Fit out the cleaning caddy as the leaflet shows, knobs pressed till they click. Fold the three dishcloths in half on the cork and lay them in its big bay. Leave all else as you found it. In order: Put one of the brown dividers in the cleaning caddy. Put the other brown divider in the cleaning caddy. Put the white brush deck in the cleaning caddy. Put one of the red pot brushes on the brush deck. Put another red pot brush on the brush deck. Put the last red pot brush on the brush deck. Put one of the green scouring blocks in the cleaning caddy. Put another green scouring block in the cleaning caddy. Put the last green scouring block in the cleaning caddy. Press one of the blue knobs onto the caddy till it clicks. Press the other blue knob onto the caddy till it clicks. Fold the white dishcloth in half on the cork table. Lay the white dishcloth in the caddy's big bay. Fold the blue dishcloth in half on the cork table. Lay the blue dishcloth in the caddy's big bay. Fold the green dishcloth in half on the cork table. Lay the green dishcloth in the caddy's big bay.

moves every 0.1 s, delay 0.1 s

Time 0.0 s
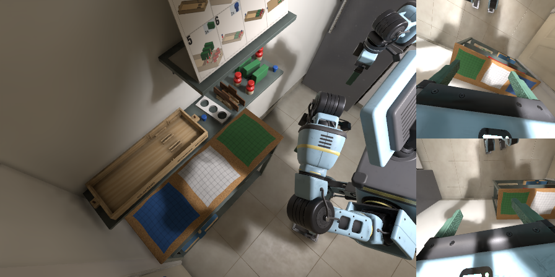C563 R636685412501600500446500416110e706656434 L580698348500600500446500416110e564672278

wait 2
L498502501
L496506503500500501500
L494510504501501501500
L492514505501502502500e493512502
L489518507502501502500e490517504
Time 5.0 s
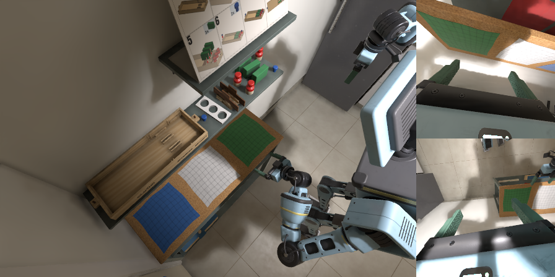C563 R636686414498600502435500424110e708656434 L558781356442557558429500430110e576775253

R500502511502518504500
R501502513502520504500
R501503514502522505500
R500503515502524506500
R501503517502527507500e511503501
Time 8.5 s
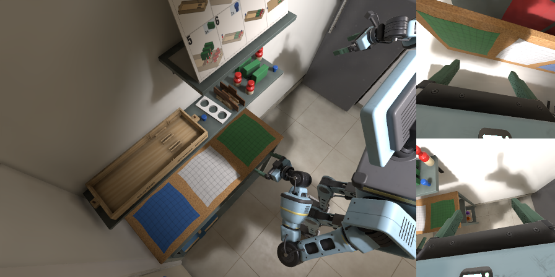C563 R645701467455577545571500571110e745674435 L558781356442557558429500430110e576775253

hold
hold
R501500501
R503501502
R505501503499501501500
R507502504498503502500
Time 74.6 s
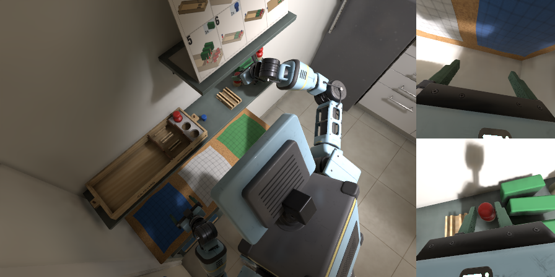C563 R524712437451571550571500570040e620706404 L456781303442557558429500429110e505797212

hold
R500500500500500500494
hold
R500500500500500500494
hold
R500500500500500500494
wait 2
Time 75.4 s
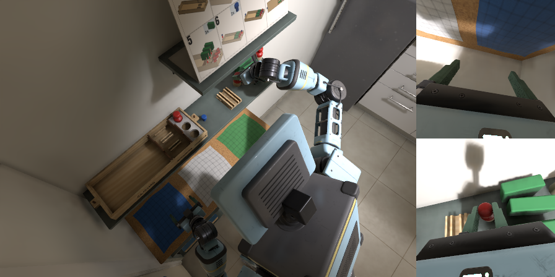C563 R524712437451571550571500570029e620706404 L456781303442557558429500429110e505797212

R500490500
R499481499500500501500
R493475492
R487476485
R478482475
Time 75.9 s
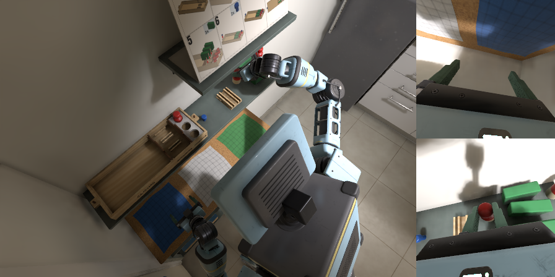C563 R521702434450571550571500571029e615702405 L456781303442557558429500429110e505797212

R471489469
R468493466e471483499
R468494465
R469493465
R469494466
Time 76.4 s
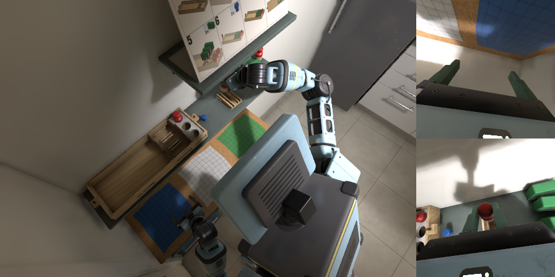C563 R505698416450571550571500570029e599694404 L456781303442557558429500429110e505797212

R469494467
R469494466
R468493466e465483488
R468494466
R469496467
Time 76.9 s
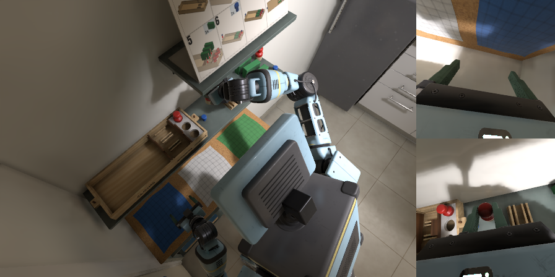C563 R488694398450571550571500570029e580686398 L456781303442557558429500429110e505796212

R470499469
R470500471
R470500471
R470500470
R472500471
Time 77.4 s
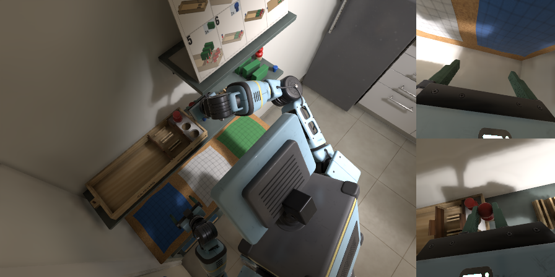C563 R472694381450571550571500570029e562682389 L456781303442557558429500429110e505796212

R480504479
R488508489e490498492
R495513496
R499516499
R500512500
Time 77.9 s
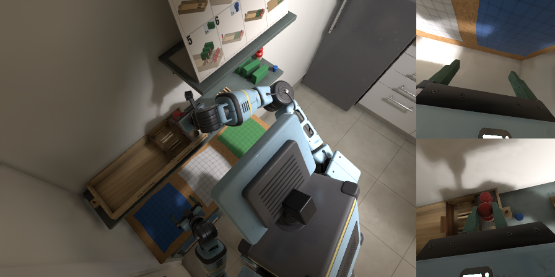C563 R466699375450570550571500570029e556682385 L456781303442557558429500429110e505797212

hold
hold
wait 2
R501500501
R501502501
R500504500
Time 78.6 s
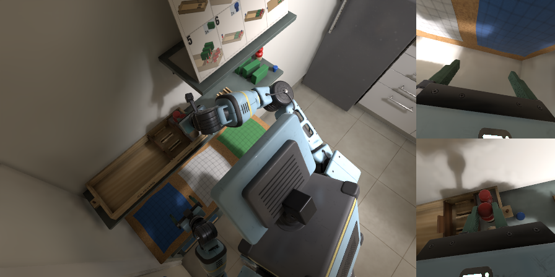C563 R466701375450571550571500570029e557683386 L456781303442557558429500429110e505797212

R500506500
R500506500
R500506500
R500506500
R500506500
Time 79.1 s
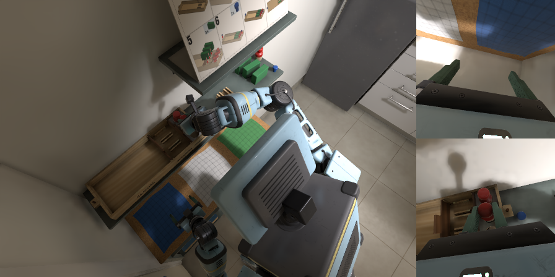C563 R466704375450571550571500570029e557685387 L456781303442557558429500429110e505797212

R500506500
R500506500
R500506500
R500505500
R500505500
